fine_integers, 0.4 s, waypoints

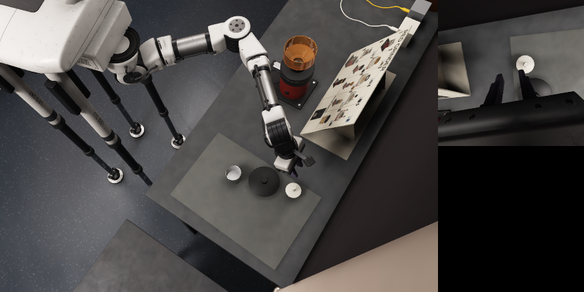R 842 -105 131, 34 -6 -94, -15 -99 1, 30. Base. Camera 834 -534 1324, -20 33 -92, 94 34 -8
84183,-10516,13075,30491,-2333,5481,2978,0,0,0

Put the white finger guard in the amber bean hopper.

85191,-14751,9598,30198,-3580,5831,2978,-15,-9,-1
